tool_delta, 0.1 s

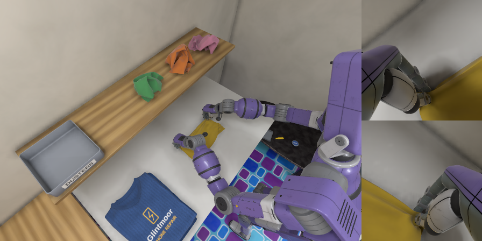R 171 1023 703, -1 100 -1, -76 0 65, 0, tips 15 44 122, 21 56 126, 3 48 122, -13 55 122. L 8 1024 508, 0 100 1, 76 0 -65, 0, tips 17 -42 123, 22 -55 127, 4 -55 124, -14 -58 122. Base. Camera 1826, 0 83 56, 100 0 0

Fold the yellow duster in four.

R500500498500500500537t501473503i500520499m500519503r499517500 L500499498500500500538t498524500i499479499m501482500r501486499 B500500500
